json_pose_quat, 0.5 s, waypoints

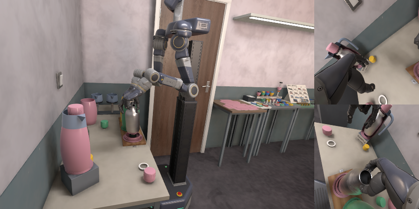R 342 93 270, -9 -8 -99, 76 63 -12, 44, tips 15 17 124, 24 77 125, 7 75 125, -10 42 56, -22 42 51. L 380 305 312, 0 0 -100, -100 -1 0, 64, tips 15 -7 124, 24 -86 125, 7 -86 125, -10 -40 66, -21 -39 60. Base. Camera 492 1215 635, -27 -92 -29, -96 26 8
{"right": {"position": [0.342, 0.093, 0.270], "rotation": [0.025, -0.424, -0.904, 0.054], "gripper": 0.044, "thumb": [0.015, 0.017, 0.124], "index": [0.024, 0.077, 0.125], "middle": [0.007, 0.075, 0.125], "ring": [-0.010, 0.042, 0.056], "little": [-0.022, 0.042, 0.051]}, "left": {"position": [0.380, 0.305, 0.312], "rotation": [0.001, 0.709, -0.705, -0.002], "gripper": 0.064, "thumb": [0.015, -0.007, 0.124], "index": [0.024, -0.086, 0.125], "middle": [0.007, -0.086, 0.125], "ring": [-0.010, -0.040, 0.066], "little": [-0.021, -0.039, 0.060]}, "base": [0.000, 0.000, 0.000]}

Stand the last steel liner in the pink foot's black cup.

{"right": {"position": [0.346, 0.097, 0.262], "rotation": [0.035, -0.424, -0.903, 0.065], "gripper": 0.029, "thumb": [0.016, 0.036, 0.120], "index": [0.023, 0.065, 0.123], "middle": [0.006, 0.066, 0.122], "ring": [-0.011, 0.041, 0.057]}, "left": {"position": [0.379, 0.305, 0.312], "middle": [0.007, -0.085, 0.125]}}
